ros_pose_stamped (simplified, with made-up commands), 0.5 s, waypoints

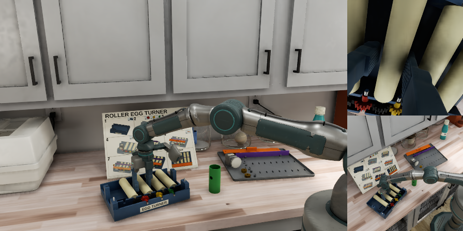R 705 365 36, 0 0 -100, -7 -100 0, 40. Base. Camera -284 816 648, 83 -50 -26, -52 -85 -2
pose: {position: {x: 0.7047, y: 0.3649, z: 0.0362}, orientation: {x: -0.999, y: 0.034, z: -0.001, w: 0.001}}
gripper: {position: 0.0402}
base: {forward: 0.0000, left: 0.0000, turn_left: 0.000}

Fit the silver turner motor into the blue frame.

pose: {position: {x: 0.7046, y: 0.3638, z: 0.0611}, orientation: {x: -0.999, y: 0.041, z: 0.003, w: 0.000}}
base: {forward: 0.0004, left: -0.0005, turn_left: 0.000}
